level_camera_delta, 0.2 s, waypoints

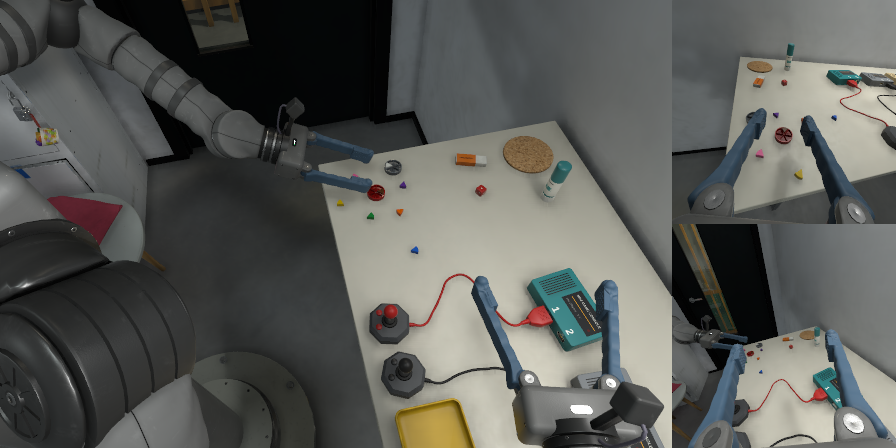R 212 491 217, 8 12 99, 100 -3 -7, 124. L 16 661 551, 93 35 -7, -8 0 -100, 55. Camera 727, -5 84 54, 100 5 0

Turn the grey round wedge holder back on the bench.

R482523562492479496500 L443465514499499502508
